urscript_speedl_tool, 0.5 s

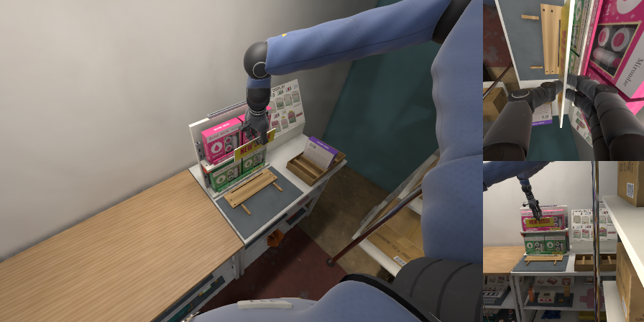R 63 510 623, 4 96 28, -60 -20 77, 0, tips 0 -11 176, 15 10 177, -15 10 178. Base. Camera 1745, 0 72 69, 100 0 0

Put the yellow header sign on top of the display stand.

speedl(in_tool([-0.049, 0.089, -0.231, 0.04, -0.02, -0.01]), a=5)
rq_move(255)
set_thumb([0.000, 0.000, 0.000])
set_index([0.000, 0.000, 0.000])
set_middle([0.000, 0.000, 0.000])
set_base([0.000, 0.000, 0.000])
